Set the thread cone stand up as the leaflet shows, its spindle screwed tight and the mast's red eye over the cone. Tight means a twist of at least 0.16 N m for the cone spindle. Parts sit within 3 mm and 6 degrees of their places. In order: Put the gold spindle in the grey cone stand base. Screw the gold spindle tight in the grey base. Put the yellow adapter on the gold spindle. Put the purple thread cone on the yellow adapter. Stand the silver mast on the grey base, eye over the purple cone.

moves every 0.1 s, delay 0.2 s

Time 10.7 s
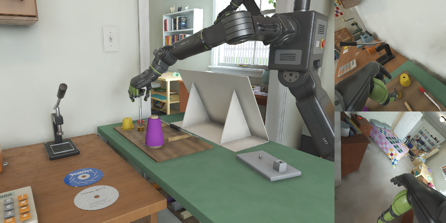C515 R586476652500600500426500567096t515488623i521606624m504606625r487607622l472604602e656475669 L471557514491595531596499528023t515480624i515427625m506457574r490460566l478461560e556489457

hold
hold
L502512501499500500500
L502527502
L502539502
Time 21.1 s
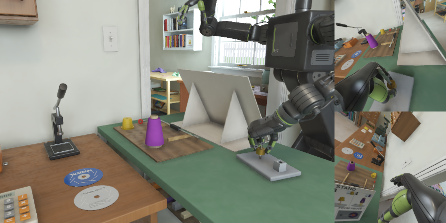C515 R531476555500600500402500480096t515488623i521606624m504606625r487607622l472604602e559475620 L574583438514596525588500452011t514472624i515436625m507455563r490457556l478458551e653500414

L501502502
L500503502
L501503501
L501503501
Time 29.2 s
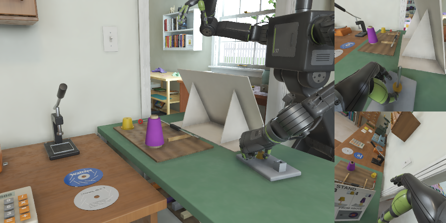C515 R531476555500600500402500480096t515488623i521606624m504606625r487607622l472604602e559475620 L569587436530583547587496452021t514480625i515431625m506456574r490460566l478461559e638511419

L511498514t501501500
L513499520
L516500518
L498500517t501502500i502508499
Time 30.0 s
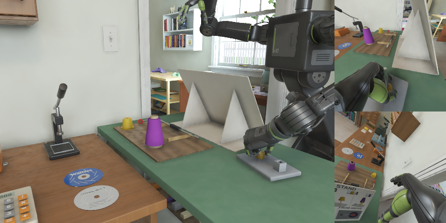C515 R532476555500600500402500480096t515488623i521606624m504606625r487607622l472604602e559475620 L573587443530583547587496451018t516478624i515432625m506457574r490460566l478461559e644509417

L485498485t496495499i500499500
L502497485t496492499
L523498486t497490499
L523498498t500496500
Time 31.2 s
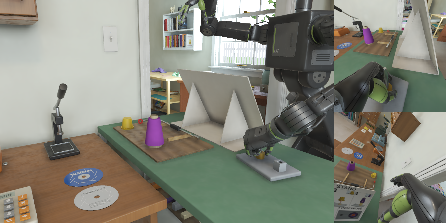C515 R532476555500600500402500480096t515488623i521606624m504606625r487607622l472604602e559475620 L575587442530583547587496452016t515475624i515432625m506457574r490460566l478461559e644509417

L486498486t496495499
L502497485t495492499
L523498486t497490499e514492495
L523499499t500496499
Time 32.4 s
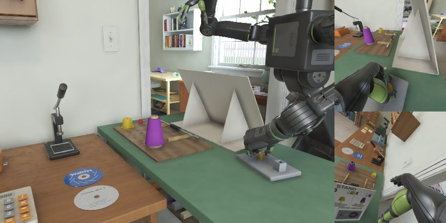C515 R532476555500600500402500480096t515488623i521606624m504606625r487607622l472604602e559475621 L573587443530583547587496451017t515477624i516433625m506457574r490460566l478461559e643509417

L485497487
L496497492t496492499
L511498495t498490499
L513498497t500492499
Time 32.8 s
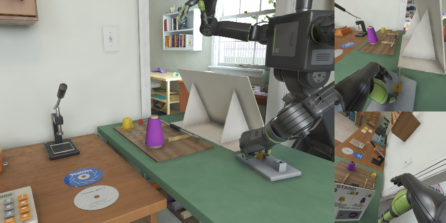C515 R531476555500600500402500480096t515488623i521606624m504606625r487607622l472604602e559475620 L569587437530583547587495452023t515481625i516431625m506456574r490460566l478461559e638512419

L507498500t501499500
Lt501502500
hold
L501500500
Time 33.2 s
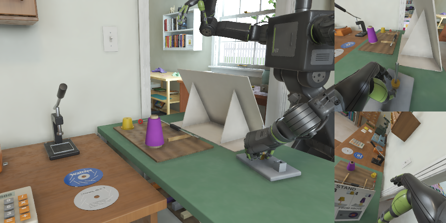C515 R531476555500600500402500480096t515488623i521606624m504606625r487607622l472604602e559475621 L573587436530583547587496452014t514473624i516431626m506456574r490460566l478461559e641511418

L506500495
L511500491
L509499501
L506499515e505494497
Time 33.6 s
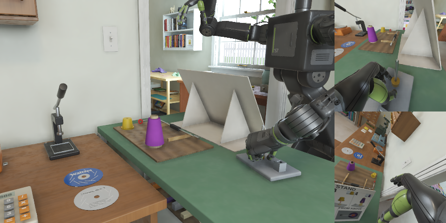C515 R531476555500600500402500480096t515488623i521606624m504606625r487607622l472604602e559475621 L574587434530583547587496452017t515475624i515430626m506456574r490460566l478461559e641511418

L512499520
L516499518i501505499
L499500518500500499500i501508499
L478499516i500509499
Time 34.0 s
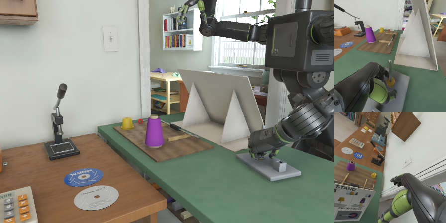C515 R531476555500600500402500480096t515488623i521606624m504606625r487607622l472604602e559475621 L577587438530583547588496452020t515475624i514424626m506456574r490460566l478461559e645508417

L479499503i500504500
L490499489i500499500
L489498484t498496500
L485497486500500501500
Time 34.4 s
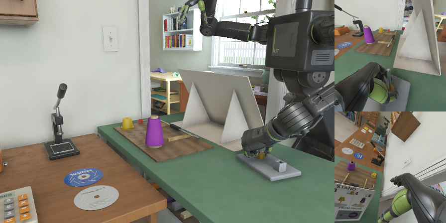C515 R531476555500600500402500480096t515488623i521606624m504606625r487607622l472604602e559475620 L573588441531582547587495452020t518480625i515433625m506457574r490460566l478461559e641510418

L502497485t496491499
L522497485t498490499
L522498498t500496499
L511498516t501500500
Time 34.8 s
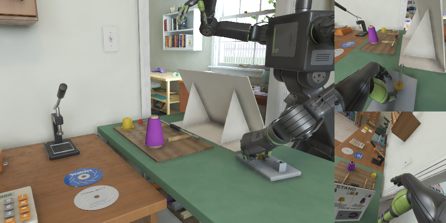C515 R531476555500600500402500480096t515488623i521606624m504606625r487607622l472604602e559475620 L572588434531582547587495452017t514476625i515431625m506456574r490460566l478461559e638512419

L513499521t501502500
L517499519
L500499518i501506499e499498500
L479499516i500507499e479504504
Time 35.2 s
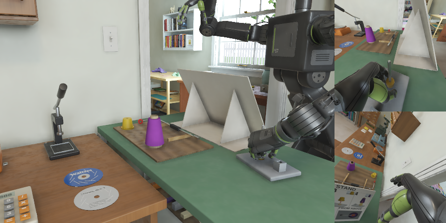C515 R531476555500600500402500480096t515488623i521606624m504606625r487607622l472604602e559475621 L578587439530583547588496452019t515475624i515425626m506456574r490460566l478461559e645509417

L479499504i500503500e478506505
L490499488i500500501e487506504
L488498482
L484498483t496495499
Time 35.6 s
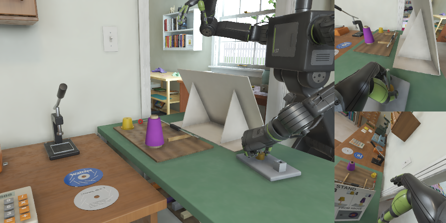C515 R531476555500600500402500480096t515488623i521606624m504606625r487607622l472604602e559475620 L573588442531582548587495451019t518479625i515432625m506457574r490460566l478461559e641509417

L500497484t495492499
L522498486t498492499
L523498500t500498500
L511498516t501501500
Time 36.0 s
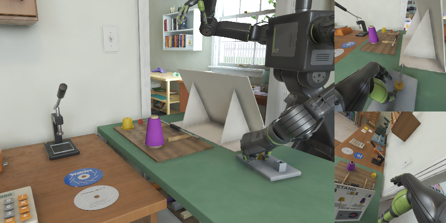C515 R531476555500600500402500480096t515488623i521606624m504606625r487607622l472604602e559475620 L571588434531582548587495452017t514475624i516430626m506457574r490460566l478461559e637512419

L512498521i500501499
L517499522
L500500520i501506499
L479500517i501508499
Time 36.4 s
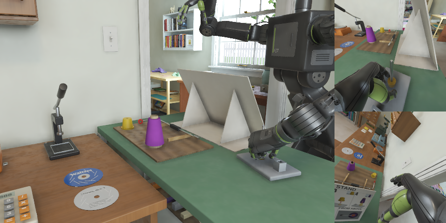C515 R531476555500600501402500480096t515488623i521606624m504606625r487607622l472604602e559475621 L576587437530583548588496452019t514475624i514426626m506456574r490460566l478461559e645509417

L479499502i500503500
L491499485
L488498481i500499500e484504505
L483497484t495494499e478504506
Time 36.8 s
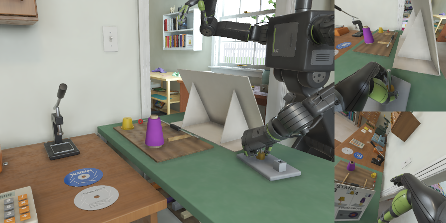C515 R531476555500600500402500480096t515488623i521606624m504606625r487607622l472604602e559475620 L573588443531582548587495451020t517479625i515431625m506457574r490460566l478461559e642511418

L501497485t496492499e494500501
L524498486t499493499e515494495
L524498499t501499500
L511499516t501501500
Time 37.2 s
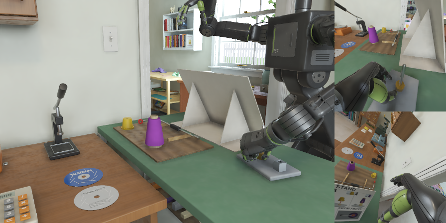C515 R531476555500600500402500480096t515488623i521606624m504606625r487607622l472604602e559475620 L571588434531582548587495452017t514475624i515430625m506456574r490460566l478461559e637512419

L511499520
L517499518i501503500
L506499511
L490500506i501509499
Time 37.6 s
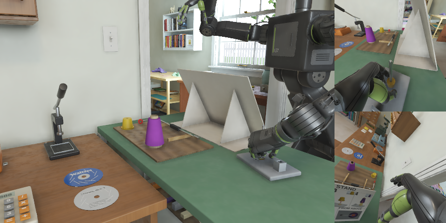C515 R531476555500600500402500480096t515488623i521606624m504606625r487607622l472604602e559475621 L577587438530583548588496452020t515475624i514424626m506456574r490460566l478461559e645509417

L488499503i500507499
Li500501500
hold
Li500498500
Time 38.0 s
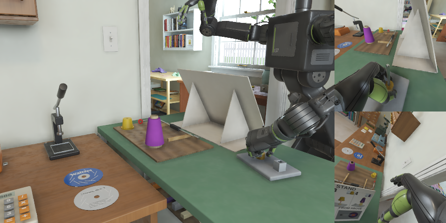C515 R531476555500600500402500480096t515488623i521606624m504606625r487607622l472604602e559475620 L576587441531583548587496452016t515475624i515432625m506456574r490460566l478461559e644509417

L501498501
L500498498498496503500
L500498496497492505500
L501498495497491506500
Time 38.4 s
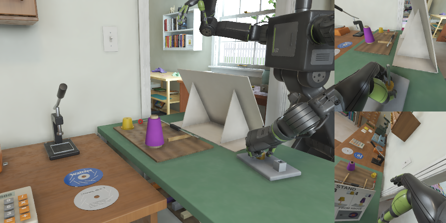C515 R531476555500600500402500480096t515488623i521606624m504606625r487607622l472604602e559475620 L576587441531583548587495452016t515475624i516431625m506456574r490460566l478461559e644509417

L500498496498492506500
L500499498499495504500
L500499500499498501500
hold
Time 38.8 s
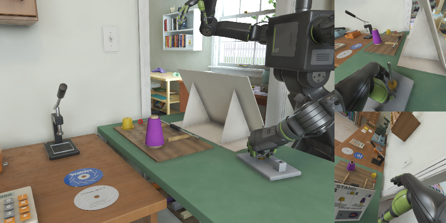C515 R531476555500600500402500480096t515488623i521606624m504606625r487607622l472604602e559475620 L575587438517586547593502463017t515475624i516431625m506456574r490460566l478461559e650507416

Lt500496500i499503500
hold
Li500504500
Lt500501500i500504500
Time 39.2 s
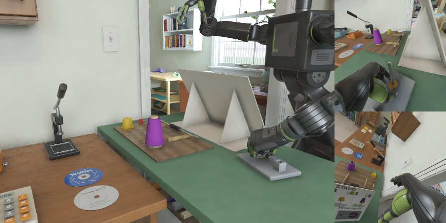C515 R531476555500600500402500480096t515488623i521606624m504606625r487607622l472604602e559475620 L574587438516587547593502464015t515474624i515432625m506456574r490460566l478461559e651507415

Li500504500
Lt502488497i502511497m500500499r500500499l501500499
Lt502478493i503519493m500500497r500500497l501500497
Li503519493
L501498501500501500500t502480494m500500497r500500497l501500497
L501497502500506501500m500500497r500500497l501499497
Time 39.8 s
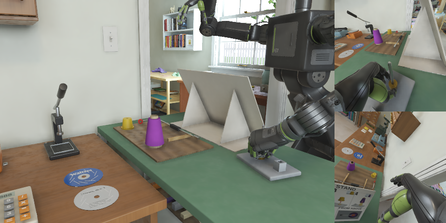C515 R531476555500600500402500480096t515488623i521606624m504606625r487607622l472604602e559475621 L574587438516587547593502464011t515472624i515435625m506457573r490460566l479461559e651507416

L500497502500511501500m500500497
L499498502500513500500t502479493i504521492m500500497r500500497l500500498
L499497503500514500500t502474491i505526490m500500497l500500498
L500497503500514500500t502470488i506529487m500500497r500499497
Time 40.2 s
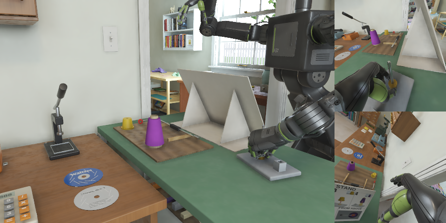C515 R531476555500600500402500480096t515488623i521606624m504606625r487607622l472604602e559475621 L574588438520587546590502457010t515471624i515435625m506456569r490460561l479460554e649508416

L500497504501515500500t501466485i503534484m500500497l500499498
L500496504500515500500t502462482i502537480m500500497r500499498
L499497502500514500500t504458479i508539478m500499498r500499498l500499499e478503506
L499497502500514500500l500499499
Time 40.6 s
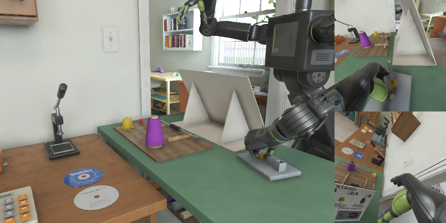C515 R531476555500600500402500480096t515488623i521606624m504606625r487607622l472604602e559475621 L574588438529586541579502439009t516471624i515436625m506456565r490459558l479460552e641511418

L500497503500514500500t503458478r499499499
L500497503500514500500r499499499l500499500
L500497503500515500500
L501497504500515500500
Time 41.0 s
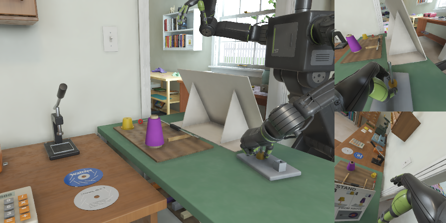C515 R531476555500600501402500480096t515488623i521606624m504606625r487607622l472604602e559475620 L574588438537587534565502424010t518471624i515436625m506455563r490458556l478459551e633513421

L501497504500514499500
L502497504500509499500t499458478r500499500
hold
hold
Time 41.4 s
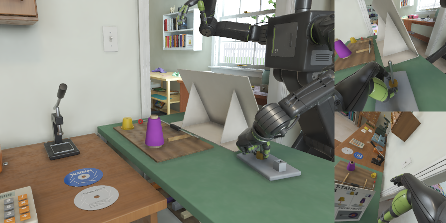C515 R531476555500600500402500480096t515488623i521606624m504606625r487607622l472604602e559475621 L574588438543586526548503413009t519470624i515436624m506455563r490457556l478458551e625515424

L502498502500500500500
hold
hold
hold
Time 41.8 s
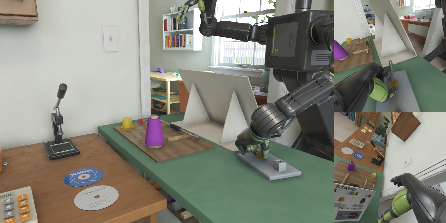C515 R531476555500600500402500480096t515488623i521606624m504606625r487607622l472604602e559475621 L574588438544586525546502411008t516469624i515437624m506455563r490457556l478458551e625515425

L501498501500500500500
hold
hold
hold
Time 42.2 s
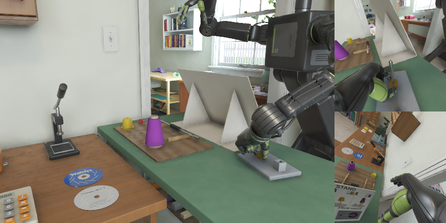C515 R531476555500600500402500480096t515488623i521606624m504606625r487607622l472604602e559475620 L574588438544586526547503412008t516469624i515437624m506455563r490457556l478458551e624515425

Lt502462481i508538480
L502498502t500481493i503520493
L502497503500502500500t500501500i500499500
Lt500502500i500498500
L502497502t500503500i500496500
Lt500512499i500488500m500500502r500502502l500501502
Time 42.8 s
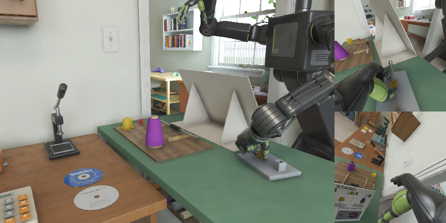C515 R531476555500600500402500480096t515488623i521606624m504606625r487607622l472604602e559475620 L574588439544586525546503411011t515471624i515435625m506455563r490457556l478458551e624515425

Lt500513500i500486500m500501507r500501503l501502503
L501499501t500509500i500492500m500502508r500502506l501502506
Lt500502501i500500501m500501507r500501505l500500504
Lm500500504r500500504l500500503
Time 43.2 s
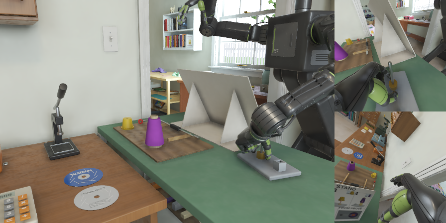C515 R531476555500600500402500480096t515488623i521606624m504606625r487607622l472604602e559475620 L574587439544586525545503411029t515483624i515422625m506456568r490458559l478460553e624515425

Li500502500m500499503r500500502l500500502
Lt500499500r500500502
Ll500500501
Lr500500502l500500501
L495494498
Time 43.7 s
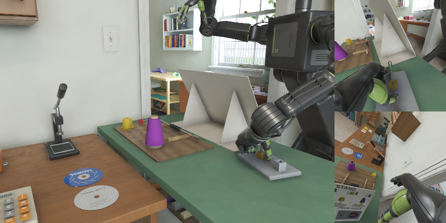C515 R531476555500600500402500480096t515488623i521606624m504606625r487607622l472604602e559475620 L574587439544586525545503411028t515483625i515424625m506456574r490459564l478460558e624515425

L487487494r500501501
L483484492498496500500l501501501
L485485491496490501500
L487485489494485501500
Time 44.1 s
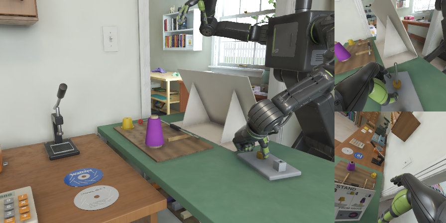C515 R531476555500600500402500480096t515488623i521606624m504606625r487607622l472604602e559475620 L570584437544586525546503411027t515483624i515424625m506456574r490460566l478460559e621515426

L489484487494483501500
L489483485494483502500
L489484484494483502500
L490485483493483501500
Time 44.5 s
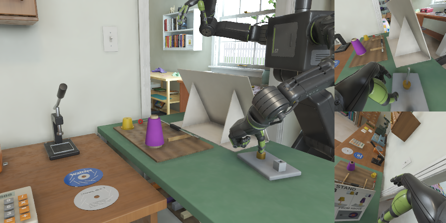C515 R531476555500600500402500480096t515488623i521606624m504606625r487607622l472604602e559475620 L564578431537589527565496424027t515483624i515424625m506456574r490460566l479461560e624511424

L491485482493483501500t500501500i500499500
L491484482494483502500t500502500i500498500
L492484481494483502500e512487494
L493484480494483502500t500503500i500498500e510487494
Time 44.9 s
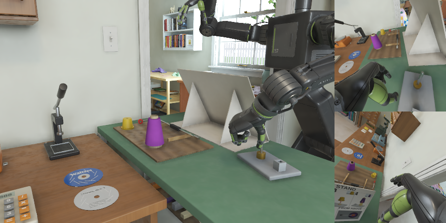C515 R531476555500600500402500480096t515488623i521606624m504606625r487607622l472604602e559475620 L558572423528592526582491444028t515483624i515423625m506456574r490460566l479461560e630506420

L493485480494483502500t500501500
L494486480493483501500t500503500i500497500
L494485480493483501500t500501500i500499500
L494485480494483501500t500503500i500497500
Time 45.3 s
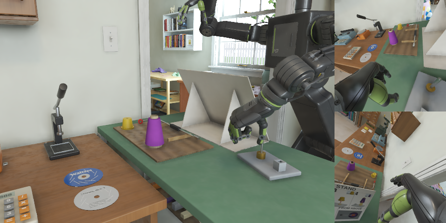C515 R531476555500600500402500480096t515488623i521606624m504606625r487607622l472604602e559475620 L554567414519595524594490467031t515485624i515421625m506456574r490460566l479461560e635501417

L495485480494483502500t500501500i500499500
L496486480493483502500t500504500i500496500
L495487480493483501500t500501500i500499500
L495487481494483501500t500504500i500496500
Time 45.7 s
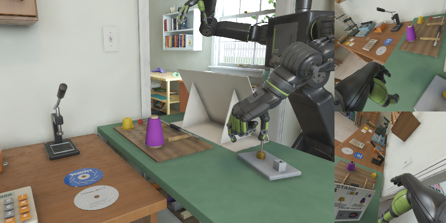C515 R531476555500600500402500480096t515488623i521606624m504606625r487607622l472604602e559475620 L551561404511598518599490494035t515487624i515419625m506456574r490460566l479461560e639497415

L496487481494483502500
L497488482493483501500
L498489483493483501500
L498490485494483501500
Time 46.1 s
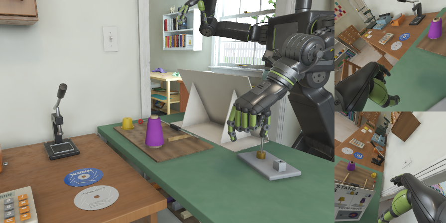C515 R531476555500600500402500480096t515488623i521606624m504606625r487607622l472604602e559475620 L548556395505599511598493520041t515491624i515415625m506456574r490460566l479461560e642494415

L498492487494483501500e497493500
L499493492494485501500
L500495496495489501500
L501497499497493500500
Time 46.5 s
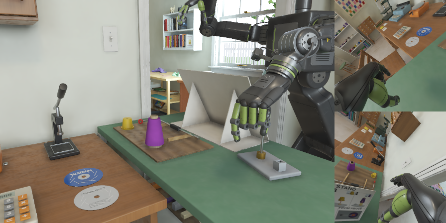C515 R531476555500600500402500480096t515488623i521606624m504606625r487607622l472604602e559475620 L547553388502600503591497542041t515492624i515414625m506456574r490460566l479461560e642492415

L501498501499497500500
hold
hold
hold
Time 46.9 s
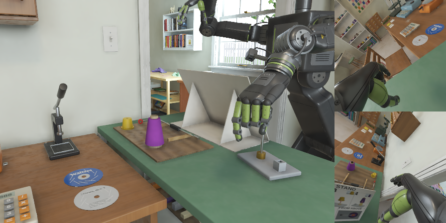C515 R531476555500600500402500480096t515488623i521606624m504606625r487607622l472604602e559475620 L546552387501600499585500552041t515492624i515414625m506456574r490460566l479461560e642491414

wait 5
Lt500503500i501496501m500500505
Lt500509501i504489501m499494525
Lt500516500i506484500m499471545
Lt500516498i506486498m501447542
Lt500511497i504492498m503450523
Lt500505498m500465505
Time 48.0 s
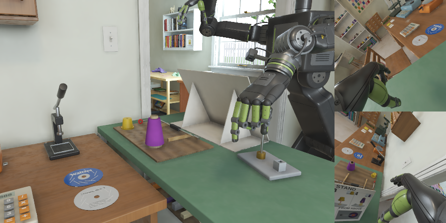C515 R531476555500600500402500480096t515488623i521606624m504606625r487607622l472604602e559475620 L546552387501600499585500552053t515498625i518406626m504455591r490460566l479461560e642491414

Lm500484500
Lt500501500i501497499
hold
B500500496
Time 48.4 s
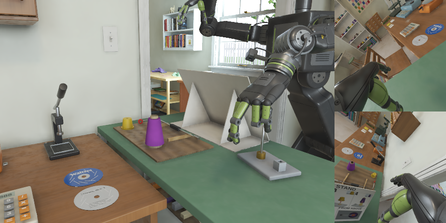C515 R531476555500600500402500480096t515488623i521606624m504606625r487607622l472604602e559475620 L546552387501600499585500552096t515511623i523397625m507398625r490460566l479461560e642491414

B501499487
B502498476
L500498503 B503496465
B504495455
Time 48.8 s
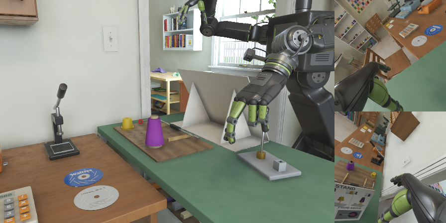C515 R531476557500600501402500482096t515488623i521606624m504606625r487607622l472604602e560475622 L544552388501600499586500551096t515512623i524396625m507394625r490460566l479461560e639491415

B505495445
B505494437
B505493431
B505493427
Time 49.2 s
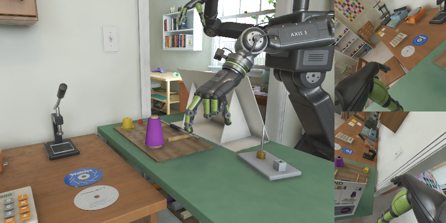C515 R531476575500600500400500495096t515488623i521606624m504606625r487607622l472604602e568475636 L521552407501600499592500539096t515512623i524396625m507394625r490460566l479461560e620491420

B506493424
B506493422
B506492423
B506492425
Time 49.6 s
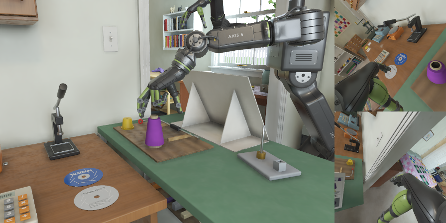C515 R538476604500600500401500517096t515488623i521606624m504606625r487607622l472604602e587475655 L491552442501600499598500518096t515512623i524396625m507394625r490460566l479461560e590491433

B505493429
B505494435
B505495443
B504496451
